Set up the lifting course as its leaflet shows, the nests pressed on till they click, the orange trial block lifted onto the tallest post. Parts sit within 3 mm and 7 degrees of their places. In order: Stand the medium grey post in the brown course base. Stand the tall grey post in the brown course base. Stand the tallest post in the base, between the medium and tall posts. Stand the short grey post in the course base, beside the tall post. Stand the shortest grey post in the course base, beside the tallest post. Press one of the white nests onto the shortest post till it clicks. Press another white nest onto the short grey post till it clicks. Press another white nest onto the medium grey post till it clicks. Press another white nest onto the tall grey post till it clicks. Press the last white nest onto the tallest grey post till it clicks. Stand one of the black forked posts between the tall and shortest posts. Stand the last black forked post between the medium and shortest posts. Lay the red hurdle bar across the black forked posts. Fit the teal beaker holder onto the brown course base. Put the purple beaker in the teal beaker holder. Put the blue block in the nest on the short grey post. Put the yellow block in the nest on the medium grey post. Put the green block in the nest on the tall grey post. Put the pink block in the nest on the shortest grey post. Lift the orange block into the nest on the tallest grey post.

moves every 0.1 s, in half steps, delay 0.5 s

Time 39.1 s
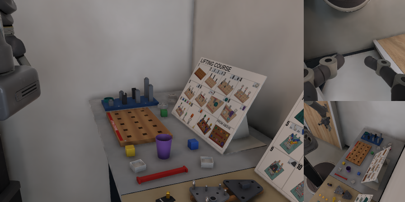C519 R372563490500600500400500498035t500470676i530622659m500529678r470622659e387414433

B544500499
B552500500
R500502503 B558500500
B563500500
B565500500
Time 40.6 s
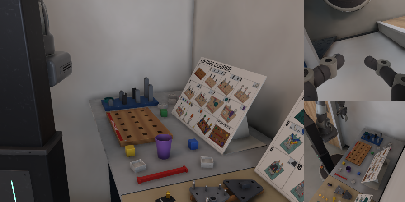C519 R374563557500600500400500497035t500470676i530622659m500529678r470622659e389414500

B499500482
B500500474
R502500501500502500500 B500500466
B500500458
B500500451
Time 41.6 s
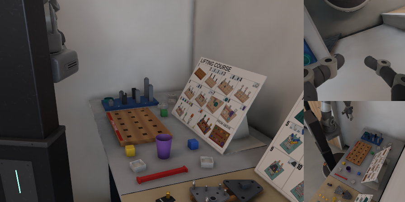C519 R385563569500600500400500509036t500470676i530622659m500529678r470622659e394414511

B500500423
B500500420
R502500498 B500500419
B500500418
B500500419
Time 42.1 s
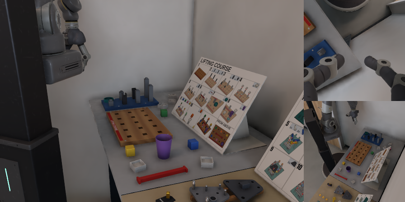C519 R409563570500600500405500532036t500470676i530622659m500529678r470622659e404414512

B500500421
B500500423
B500500426
B500500431
R498500500 B500500435
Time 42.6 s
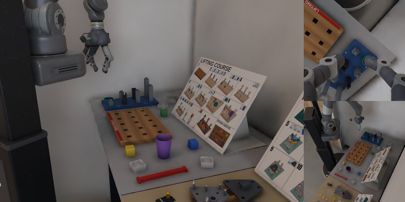C519 R439563562500600500420500560036t500470676i530622659m500529678r470622659e416414508

B500500440
B500500447
B500500454
B500500461
B500500468
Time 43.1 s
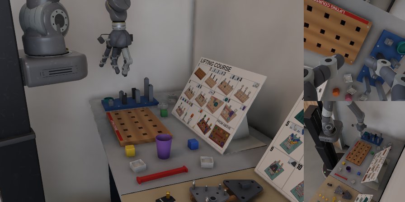C519 R464563547500600500440500580035t500470676i530622659m500529678r470622659e427414502

B500500477
B500500485
R499500503 B500500493
hold
hold
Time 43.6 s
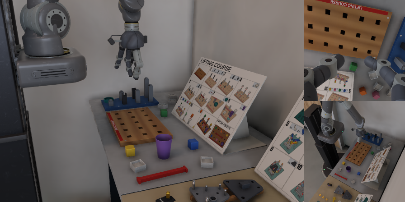C519 R477563533500600500457500590036t500470676i530622659m500529678r470622659e432414496

hold
hold
E487500
E462501
E428502
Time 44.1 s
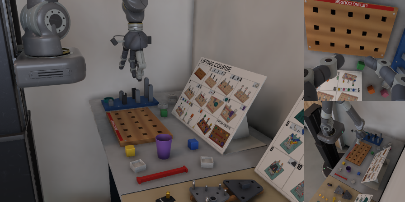C519 R480563529500600500462500592036t500470676i530622659m500529678r470622659e434414494

E397504
E375504
E367504
E373504
E393504
E425503
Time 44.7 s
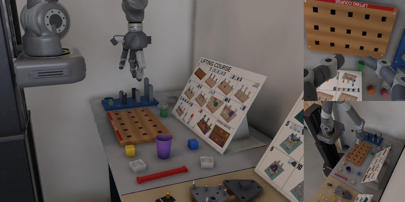C519 R480563529500600500461500592036t500470676i530622659m500529678r470622659e433414495

hold
hold
hold
hold
hold
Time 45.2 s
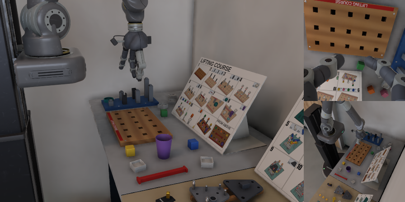C519 R480563529500600500461500592036t500470676i530622659m500529678r470622659e433414495

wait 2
R500506520
R499512544
R498520570502502500500
R499526586502504500500
R498528592504504502500
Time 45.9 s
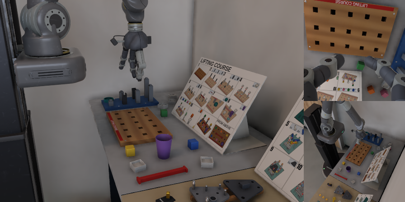C519 R480563529500600500461500592036t500470676i530622659m500529678r470622659e433414495

R498530596
R498532596504504500500
R498532596506504501500
R498532594506504501500
R498536592506504501500
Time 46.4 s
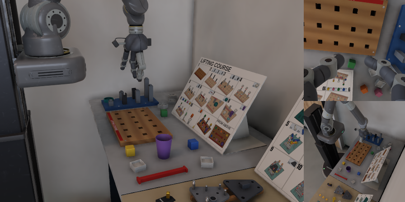C519 R480568543500600500463500593036t500470676i530622659m500529678r470622659e438418504

R498538590e509544563
R499540584504502500500
R497538562504502500500
R500532536
R500518516
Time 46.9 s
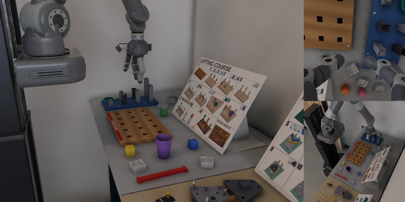C519 R480576570498600503466497594036t500470676i530622659m500529678r470622659e445428521

hold
hold
hold
hold
hold
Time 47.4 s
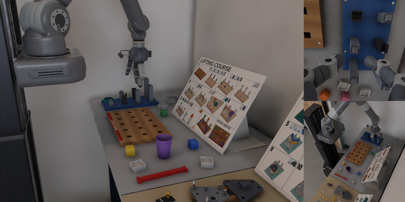C519 R479587589497600505468495595036t500470676i530622659m500529678r470622659e447439536

R494512497
R490526495
R490534497
R492536499
R496530500
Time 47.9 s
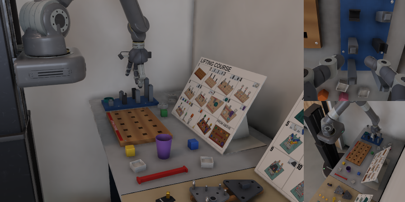C519 R479588590498600506468494595036t500470676i530622659m500529678r470622659e448440536

R500520498
R502510498
hold
hold
hold
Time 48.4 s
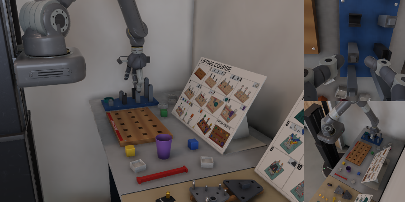C519 R477594589498600505468494595036t500470676i530622659m500529678r470622659e449443539

R500500500t500508500i500503498m500492500r500503498
R500502500t500511500m500489500
Rt500504500m500496500
Rt500507498i500498501m500489496r500498501
R500500500t500517494i500493506m500474489r500493506
Rt500527487i500492506m500461479r500492506
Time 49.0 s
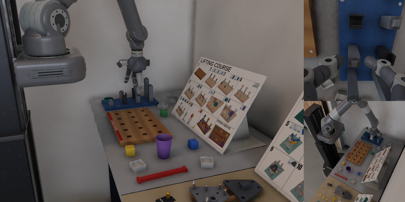C519 R477597589498600506468494595035t500470676i530622659m500528678r470622659e450445540

Rt500528486i500492506m500461478r500492506
Ri500492506m500461478r500492506
Rt500527487i500492505r500492505
Ri500492505m500460478r500492505
R500498500i500492505r500492505
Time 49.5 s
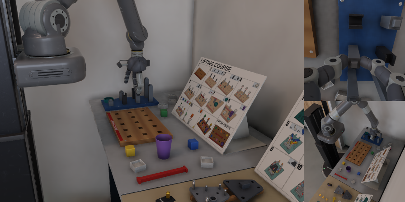C519 R477598589498600506468494595016t500479675i530620661m500518676r470620661e450445540

R500482498i500492505r500492505
R503466494i500492504r500492504
R506462479i500491504r500491504
R513468455
R522474428
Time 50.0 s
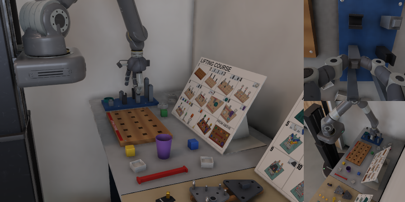C519 R477598589498600506468494595015t500480674i530608669m500518676r470608669e450445540

R528480406
R529486397
R530492395e518474444
R531494395e518478446
R531494395
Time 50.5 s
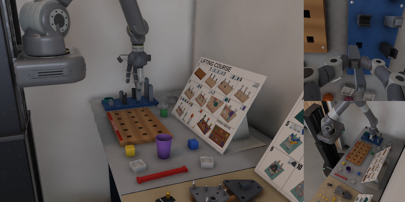C519 R479590582498600506468494595015t500480674i530596675m500518676r470596675e449439534

R532496393
R532500393
R530500395
R530502395
R532504395498498500500
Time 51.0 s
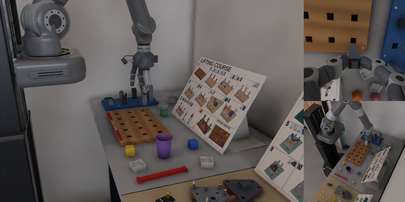C519 R487587554498600506468493595015t500480674i530595675m500518676r470595675e455431518

R531506397
R529508397
R529512403
R522518424
R516520449
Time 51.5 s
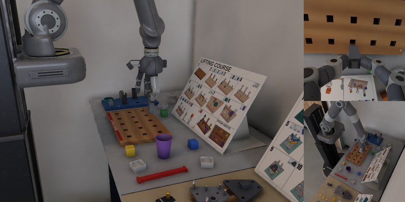C519 R496587524498600506468493594015t500480674i530595675m500518676r470595675e462427501

R509514477
R503504494
hold
hold
R500508500502502496500
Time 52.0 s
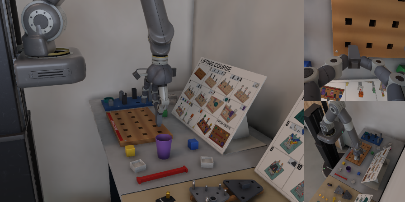C519 R503590499497600506467493594015t500480674i530595675m500518676r470595675e470429485

R498518500502504496500
R498520500
R500518502500500498500
R500518500
R500518500
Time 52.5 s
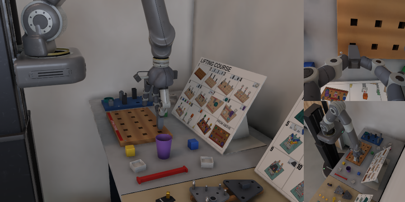C519 R504592498498600506467494594015t500480674i530595675m500518676r470595675e472430483

R502510500
R500502500
hold
hold
R500502500t500521491m500469485
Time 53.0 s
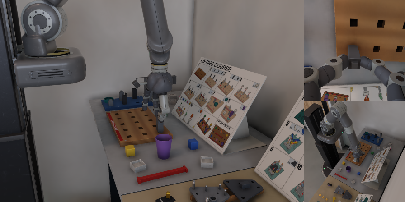C519 R503597498500600507469494595015t500480674i530595675m500518676r470595675e476433483

R500504500t500507497m500489496
R500502500t500499500m500501500
R500500500t500498500m500502500
Rt500497500m500502500
Rt500496500m500503500
Rt500493501i500513493m500507501r500513493
Ri500520489r500520489
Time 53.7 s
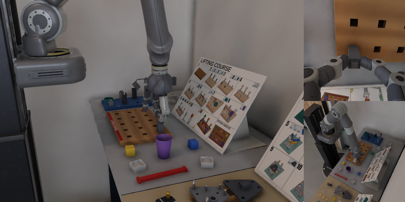C519 R504598498500600507469494595016t500479674i530595675m500518676r470595675e477434483

R500498500
R500480500t500497501i500516489r500516489
R500458504500502500500i500511492r500511492e463470504
R495444526500512500500i500508493r500508493e447462524
R492440555500524500500
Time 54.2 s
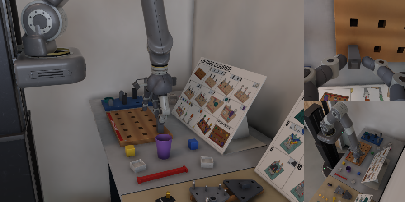C519 R504598498500600507469494595029t500473675i530602672m500525677r470602672e477434483

R491450582500534502500i500501499r500501499
R490464593500540502500i500503497r500503497
R489476599500544502500i500503497r500503497
R491480602500546500500i500505496r500505496
R491484602500550500500i500503497r500503497
